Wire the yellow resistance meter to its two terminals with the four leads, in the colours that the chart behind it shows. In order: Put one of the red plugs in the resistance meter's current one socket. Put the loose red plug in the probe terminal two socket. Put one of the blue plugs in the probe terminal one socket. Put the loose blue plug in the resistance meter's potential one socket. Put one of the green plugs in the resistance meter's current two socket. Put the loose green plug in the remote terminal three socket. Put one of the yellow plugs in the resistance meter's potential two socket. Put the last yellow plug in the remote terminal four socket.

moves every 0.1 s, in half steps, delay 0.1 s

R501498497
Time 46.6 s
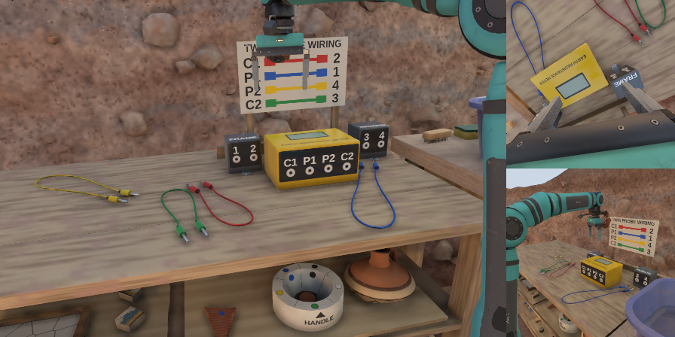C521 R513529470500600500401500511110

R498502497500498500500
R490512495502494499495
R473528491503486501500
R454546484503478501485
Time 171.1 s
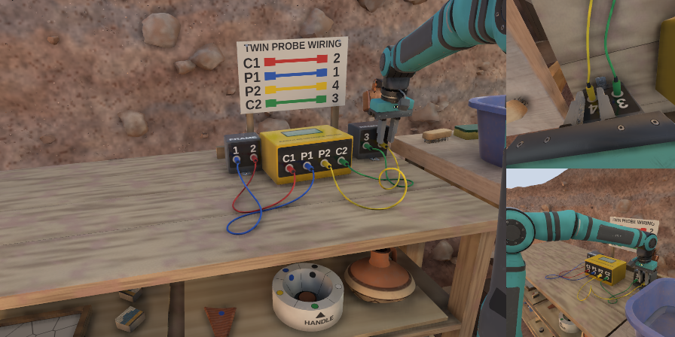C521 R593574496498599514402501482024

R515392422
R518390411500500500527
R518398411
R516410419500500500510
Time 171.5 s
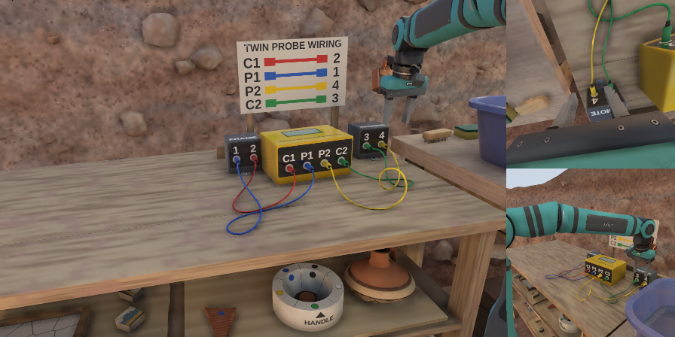C521 R595556484497599515402500481060

R511434439
R509454457
R503476479
hold
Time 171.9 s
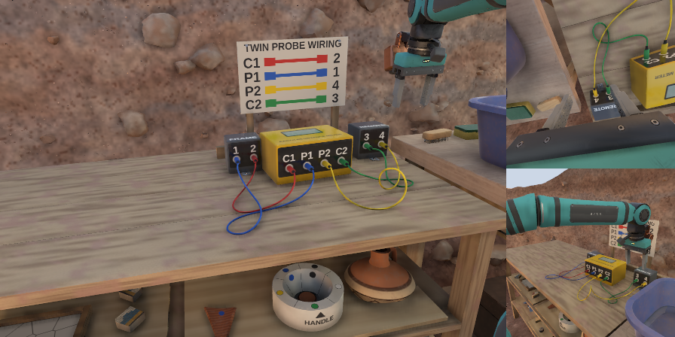C521 R598542471497599515402500481070

hold
hold
hold
hold
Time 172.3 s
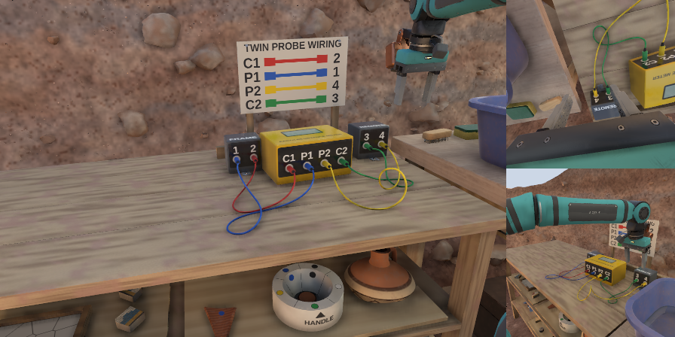C521 R598542471497599515402500481070

hold
hold
hold
hold
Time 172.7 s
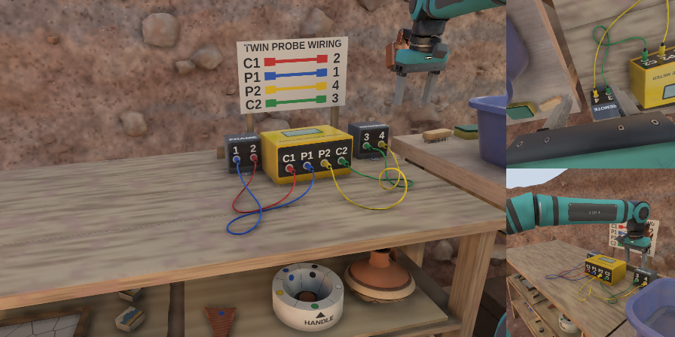C521 R598542471497599515402500481070

hold
hold
hold
hold
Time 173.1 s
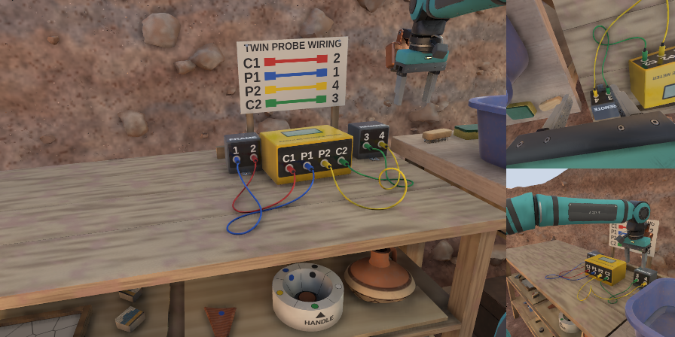C521 R598542471497599515402500481070

done
